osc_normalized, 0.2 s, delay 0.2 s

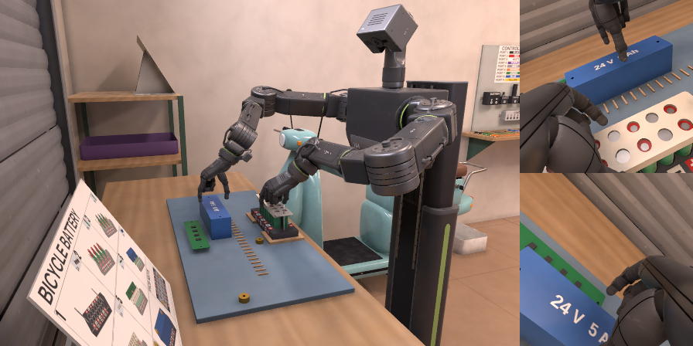R 602 -64 102, 0 0 -100, 100 0 0, 45, tips 13 0 104, 13 78 105, 5 37 62, -8 34 55, -18 33 50. L 439 7 92, -2 -41 -91, -100 0 2, 38, tips 12 -5 105, 12 -74 105, 5 -36 59, -9 -34 51, -18 -33 46. Base. Camera 791 997 461, -29 -92 -26, -95 30 -1

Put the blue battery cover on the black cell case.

[0.000, 0.000, 0.000, 0.000, 0.000, 0.000, -0.11, 0.000, 0.000, 0.000, 0.000, 0.000, 0.000, 0.000, 0.000, 0.000, 0.000, 0.000, 0.000, 0.000, 0.000, 0.000, -0.004, 0.304, 0.090, 0.098, -0.006, -0.109, 0.06, 0.000, 0.000, 0.000, 0.000, 0.000, 0.000, 0.000, 0.000, 0.000, 0.001, 0.001, 0.006, 0.000, 0.000, 0.000, 0.000, 0.000, 0.000]
